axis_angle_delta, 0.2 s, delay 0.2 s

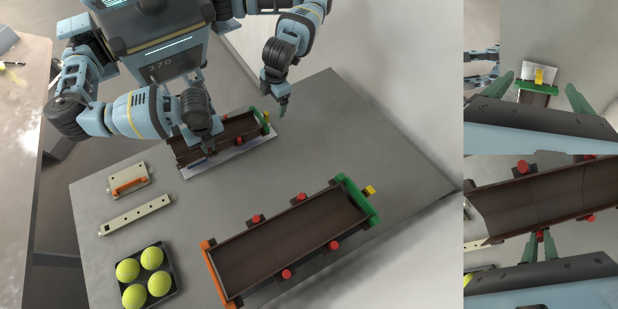R 527 -32 141, 0 1 -100, 0 100 1, 13. L 469 239 140, -1 0 -100, 100 0 -1, 104. Base. Camera 906 -89 794, -44 15 -89, 45 89 -7

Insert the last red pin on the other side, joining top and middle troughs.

right position: 0.0 0.0 -0.9; rotation: 0.35 -0.71 0.61 0.2; gripper: 0.0
left position: 0.0 0.0 0.0
base: 0.0 0.0 0.0
